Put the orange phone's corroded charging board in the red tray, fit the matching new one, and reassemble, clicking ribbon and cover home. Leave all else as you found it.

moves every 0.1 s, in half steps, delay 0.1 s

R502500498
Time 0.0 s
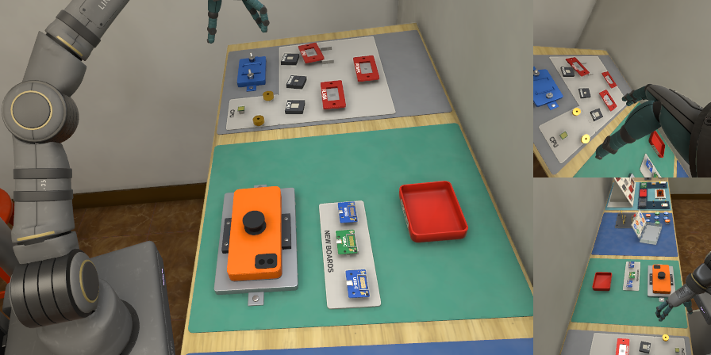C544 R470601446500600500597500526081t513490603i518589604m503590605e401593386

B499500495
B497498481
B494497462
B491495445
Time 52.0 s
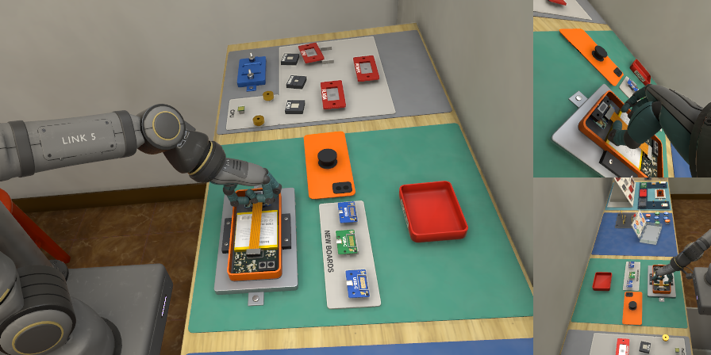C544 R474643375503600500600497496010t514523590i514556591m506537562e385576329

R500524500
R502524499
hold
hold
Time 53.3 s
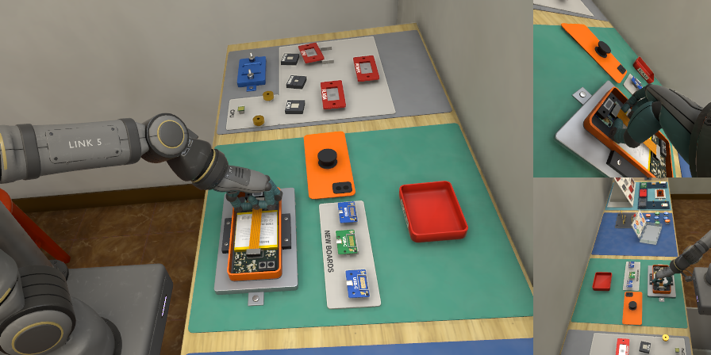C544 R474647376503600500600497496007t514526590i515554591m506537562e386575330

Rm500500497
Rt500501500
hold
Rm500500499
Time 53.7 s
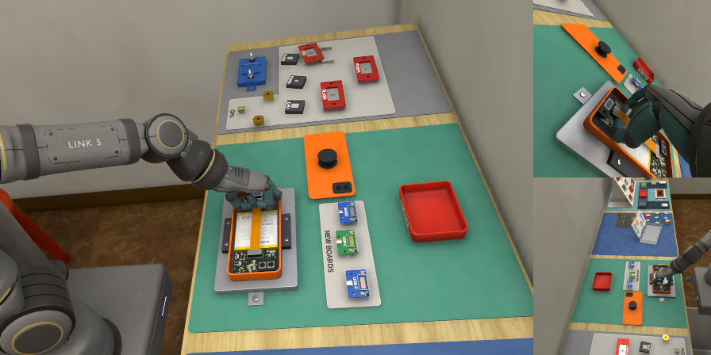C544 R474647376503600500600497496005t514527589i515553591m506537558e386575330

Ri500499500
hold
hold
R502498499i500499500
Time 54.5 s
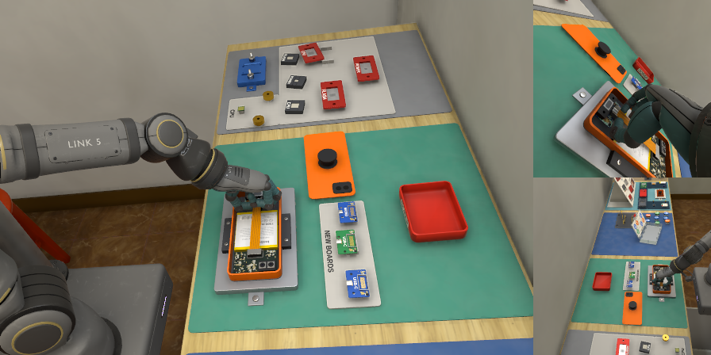C544 R474647376504600500600496496004t514527590i515552591m506537557e386575330

R499488498t500501500
R499490498i500499500
Rt500502500
hold
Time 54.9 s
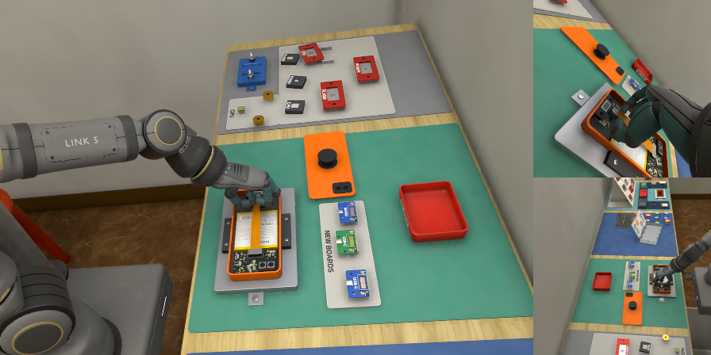C544 R474645376504600500600496496004t514528590i515552591m506537557e385576330

R502498499i500498500
hold
Ri500498499
hold
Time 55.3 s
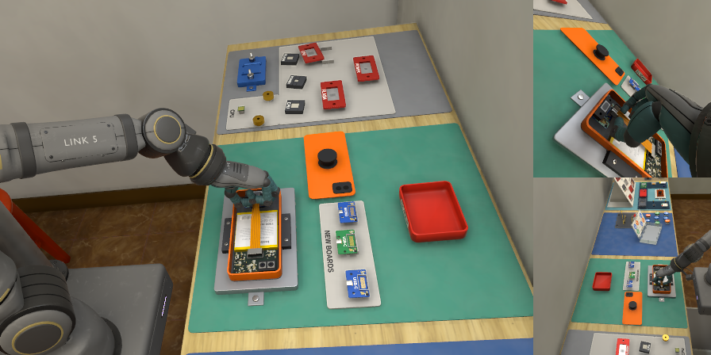C544 R474645376504600500600496496002t514529590i515551592m506537557e385576330

R501496498m500500501
R501492496i500500501
R501486496i500501501m500500502
R501484496
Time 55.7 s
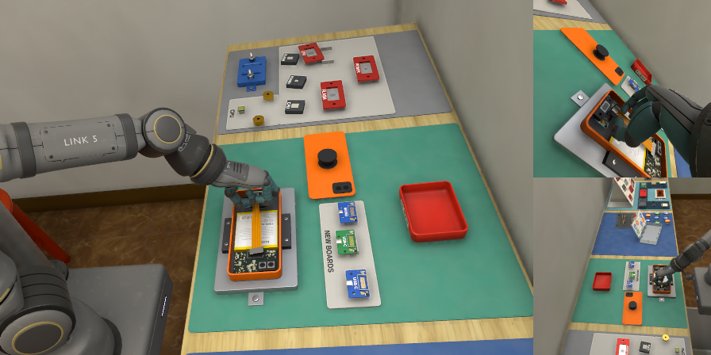C544 R474645376504600500600496496002t515529590i515550591m506537558e385576330

R501484496m500500502
R501484496
R501486498
R501488502m500500501
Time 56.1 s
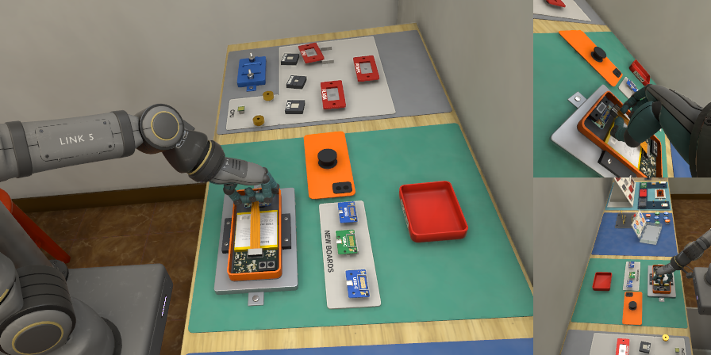C544 R474642375504600500600496496002t515529590i515551592m506536560e384576329

R502492506t500500501
R502496508
R502500508
R502502508
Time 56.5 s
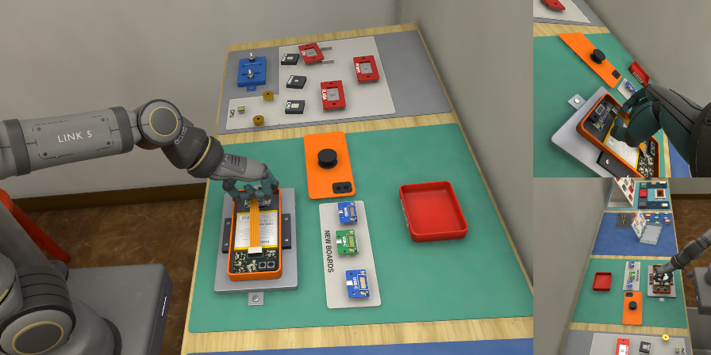C544 R474641376504600500600496496003t515529591i515551592m506536561e384576329

hold
hold
Rt500500499
hold
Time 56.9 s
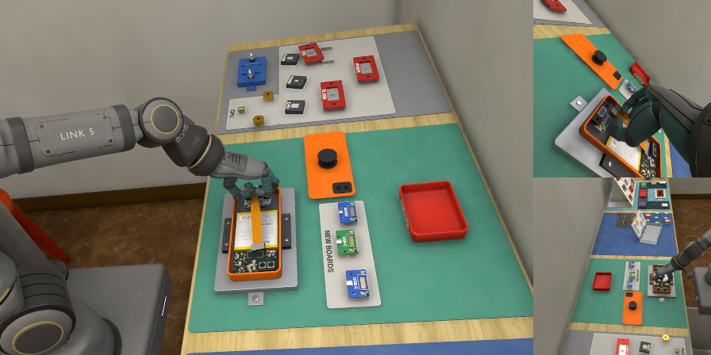C544 R474641377504600500600496496003t514529591i515551592m506536561e385576329

hold
R500504500
R501510502
R501516502
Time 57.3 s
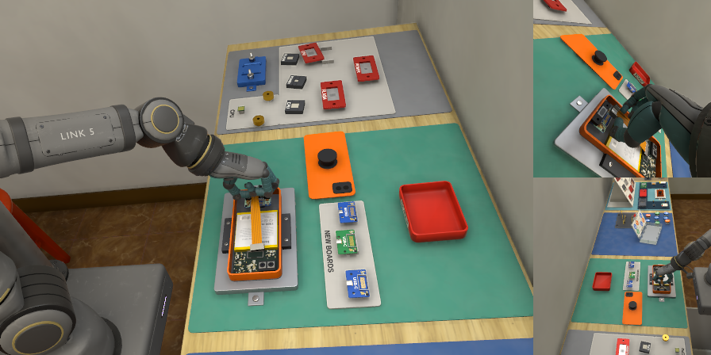C544 R474641377504600500600496496003t514528590i515551592m506536561e385576329

R501518502
R502518501
R502518501
R502516501m500500501
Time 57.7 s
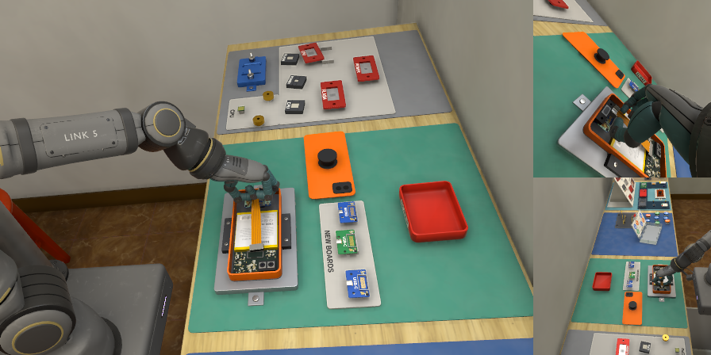C544 R474644378504600500600496496003t514528590i515551592m506536561e386575330

R501512502
hold
R500504500
hold
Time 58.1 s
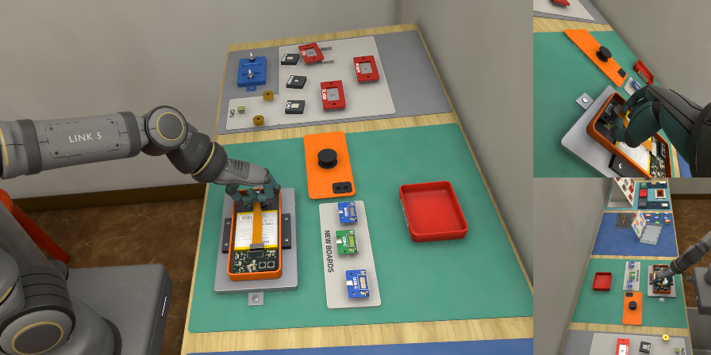C544 R474646378504600500600496496003t514528590i515551592m506536562e387575331

hold
hold
hold
hold
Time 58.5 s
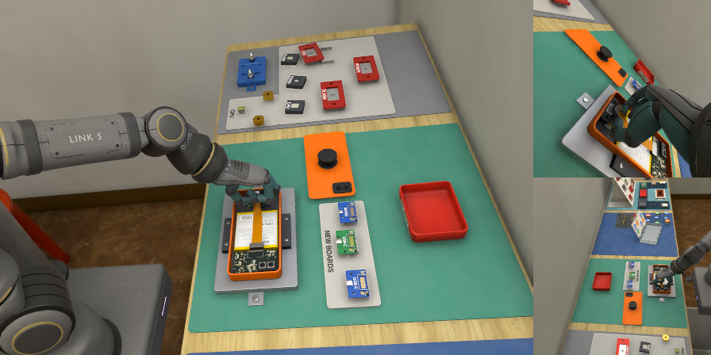C544 R474646378504600500600496496003t514528590i515551592m506536562e387575331

Rt500499500i500501500
Rt500498500i500502500
Rt500497500i500502500
Rt500497500i500503500
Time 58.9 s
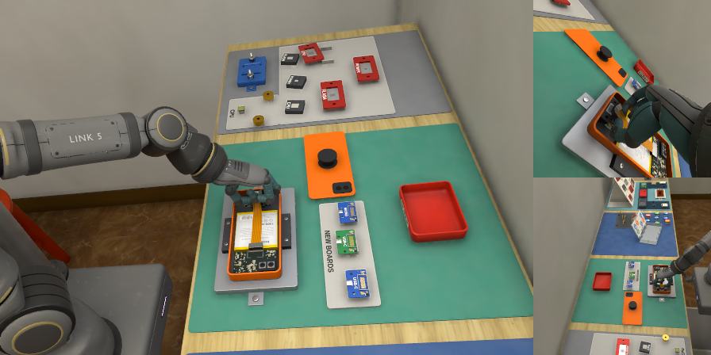C544 R474646378504600500600496496005t514527590i515553592m506536562e387575331

Rt500496500i500503500
Rt500498500
Rt500498500
Ri499501499
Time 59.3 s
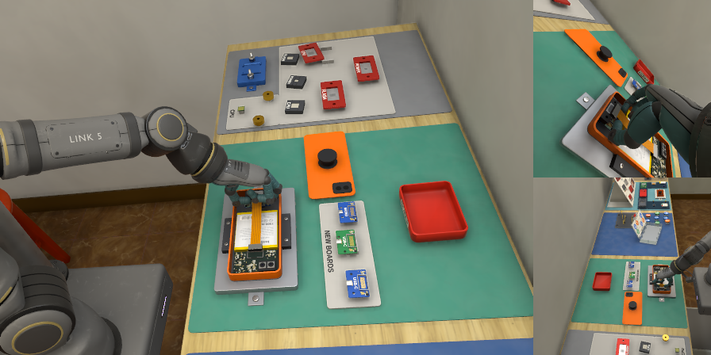C544 R474646378504600500600496496010t514523590i515556592m506536562e387575331

hold
hold
R501498498
R501494498
R501488498
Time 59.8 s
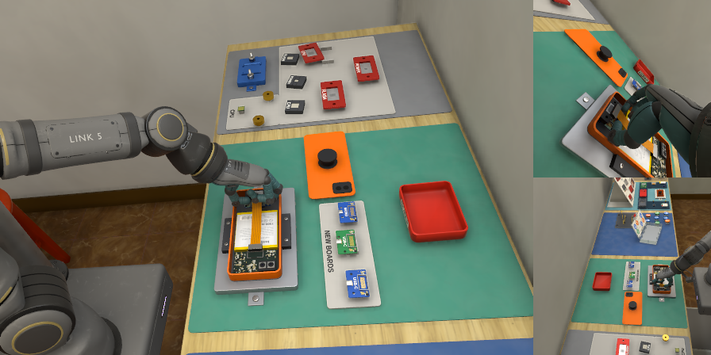C544 R474646378504600500600496496011t514523590i514557591m506536562e387575331

R501482498
R501480498
R501484498
hold
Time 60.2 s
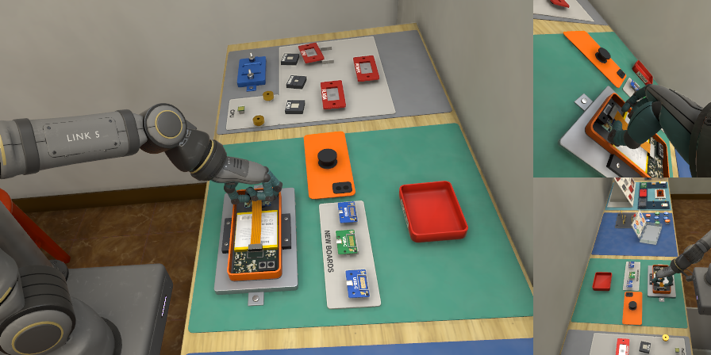C544 R474644378504600500600496496011t514523590i514557591m506536562e386575330

hold
R501498498
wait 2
R502504491t500501500i500499500
R500510485500498500500t500503499i500497499m500500499
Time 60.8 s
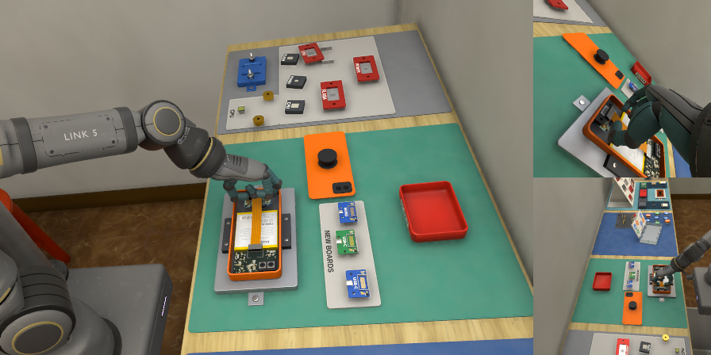C544 R474643378504600500600496496011t514523590i514557591m506536562e386575330

R499516484t500501500i500499500m500500501
R501520487t500503499i500497499m500500499
R500522494t500499501i500500501m500500501
R501518498
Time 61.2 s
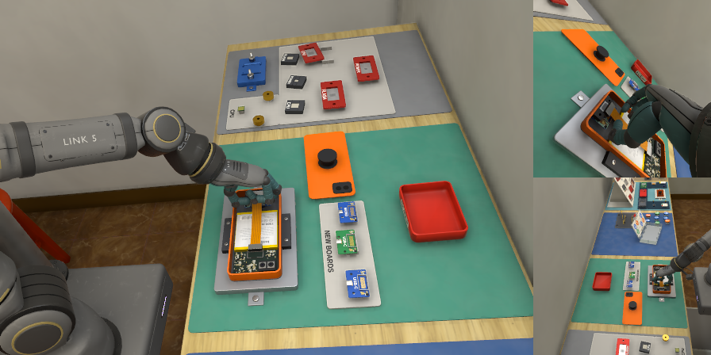C544 R474645376504600500600496496009t514525590i515555591m506536562e385576330

R501512498
hold
hold
R499504498
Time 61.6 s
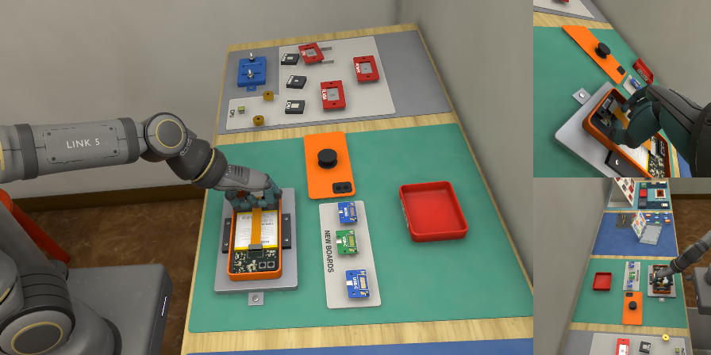C544 R474647376504600500600496497009t514524590i515555592m506536562e386575330

hold
Rt500498500
Rt500501500i500497500
Ri500498499
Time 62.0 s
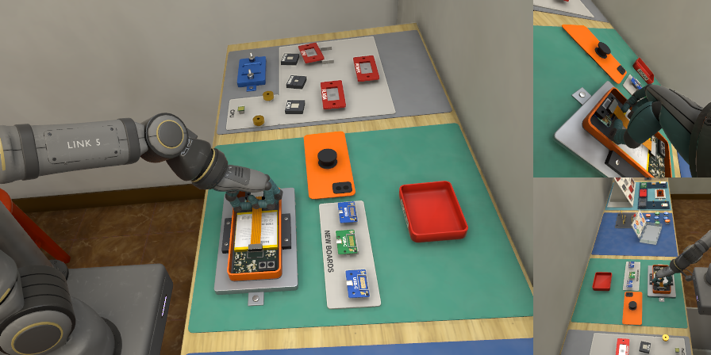C544 R474647376503600500600497497008t514525590i515555592m506536562e386575330

Rt500501500i500498499m500500498
R499500498500500500500t500501500i500498499m500500497
hold
R502500499m500500498
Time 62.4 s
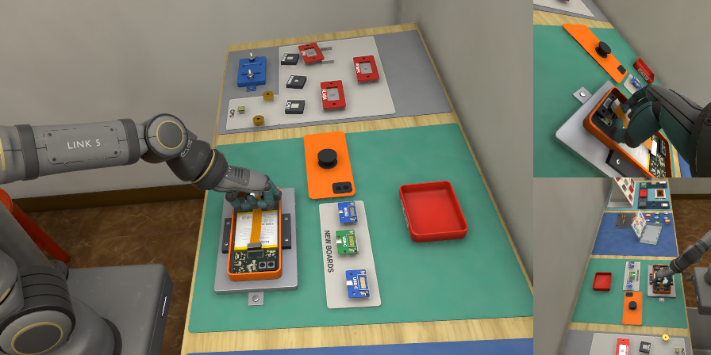C544 R474647376503600500600497497005t514527590i515552591m506536560e386576330

R502500499t500501500m500500498
hold
Ri500499500
hold
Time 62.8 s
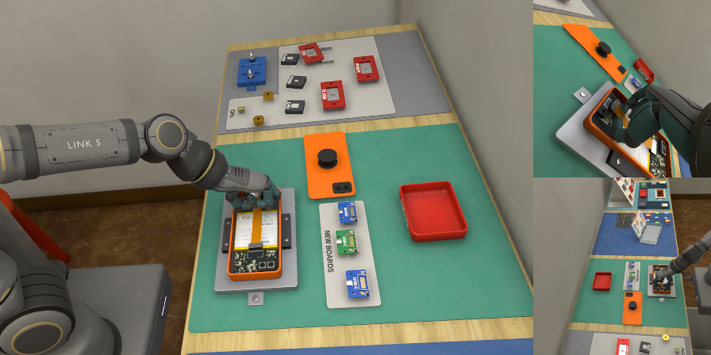C544 R474647376503600500600497497005t514527590i515552591m506536558e386575330

hold
R501496498t500502499i500499500
R501494498
R501488498
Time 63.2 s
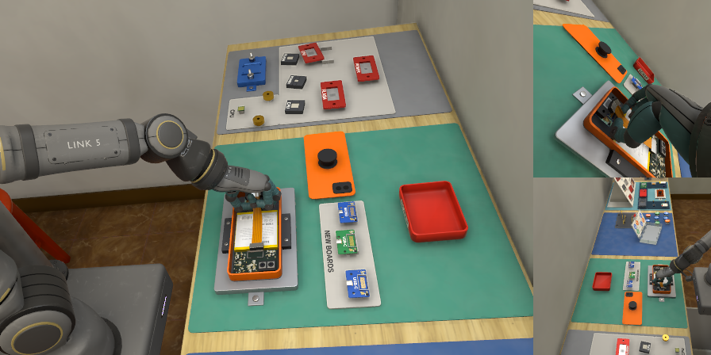C544 R474647376503600500600497497004t514528590i515551591m506536558e386575330

R501486498i500498500
R502484499
R501484502
R502484506t500501500
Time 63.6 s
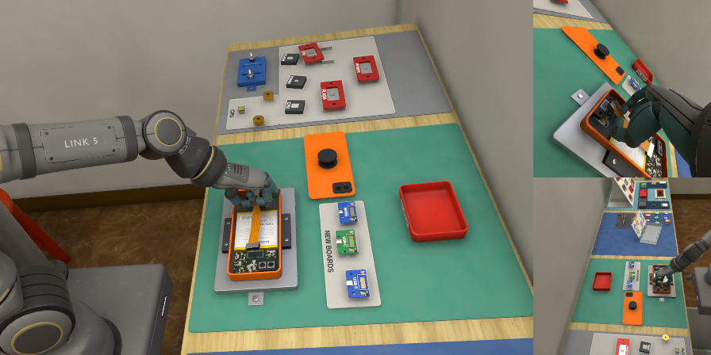C544 R474645375503600500600497497002t514529589i515550591m506536558e385576330

R501486510
R502490514
R502496520m500500501
R502498522
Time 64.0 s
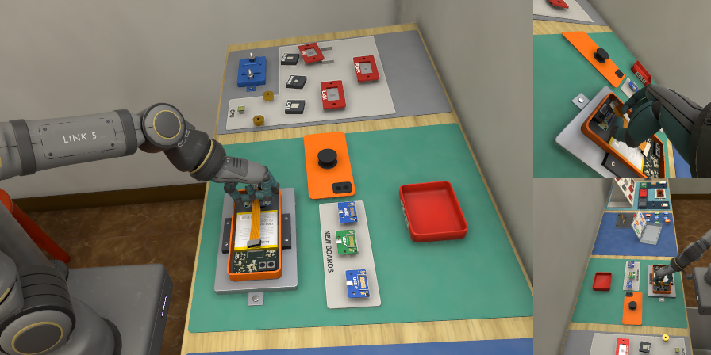C544 R474643377503600500600497497002t515529590i515550591m506536558e385576330

R501500525t500500501i500501500m500500502
R501502525i500500501
R500504523m500500502
R503506518i500499500
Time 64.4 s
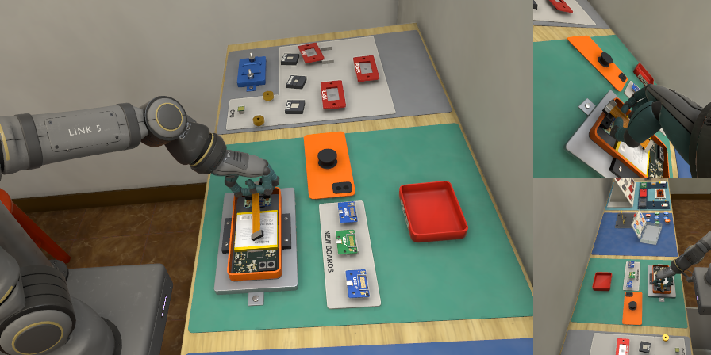C544 R474643381503600500600497497002t515528591i515551592m506536560e387575331

R501506512t500499500i500501500m499500502
R502508508
R501508504i500501500
hold
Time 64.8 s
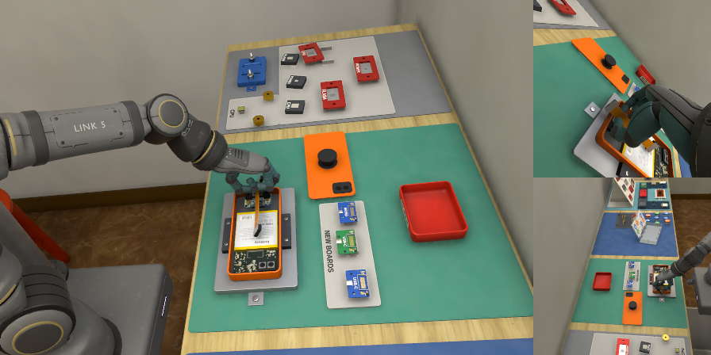C544 R474644383503600500600497497003t514528591i515551592m505536562e389575332

hold
hold
hold
hold
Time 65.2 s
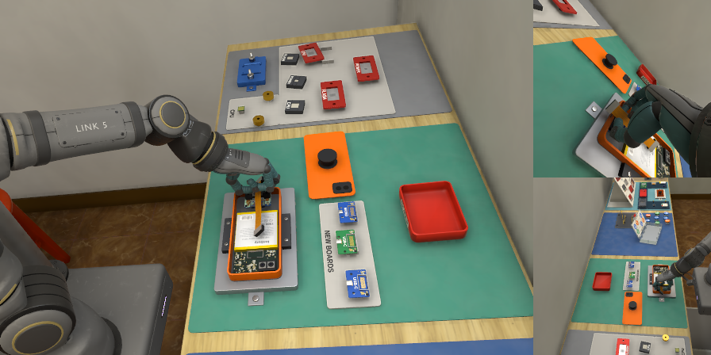C544 R474645383503600500600497497004t514528591i515551592m505536562e389575332

Rt500498500i499502500
Rt500494501i499506500
hold
Rt500496500
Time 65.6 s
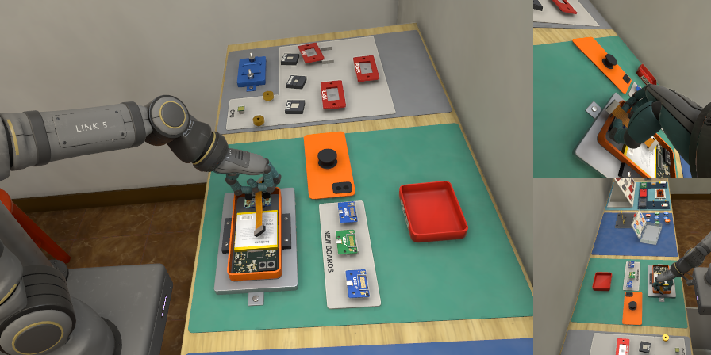C544 R474645383503600500600497497009t514524591i514555592m505536562e389575332

hold
hold
hold
hold
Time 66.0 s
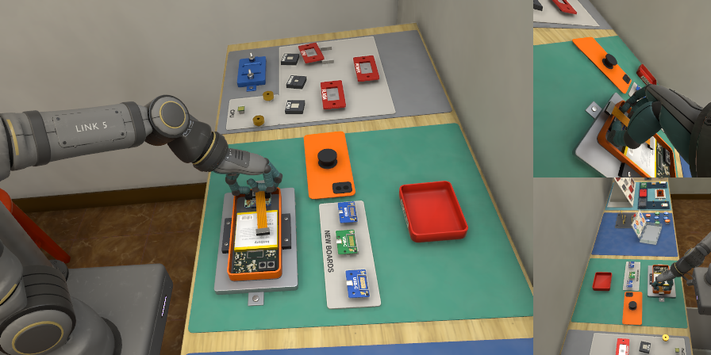C544 R474645383503600500600497497012t514522591i514557592m505536562e389575332

hold
R502496499
R502490499
R501486498
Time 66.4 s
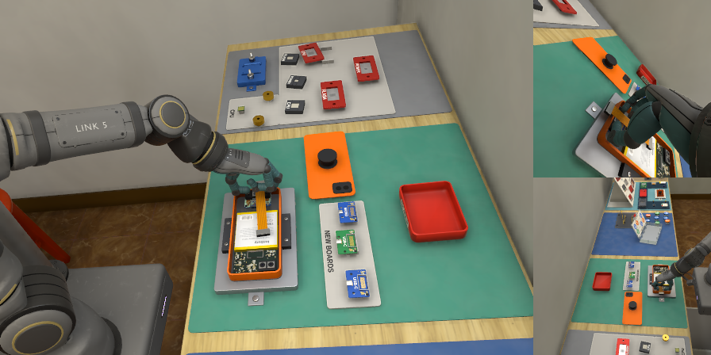C544 R474645383503600500600497497012t514522591i514557592m505536562e389575332

R500482494
hold
hold
hold
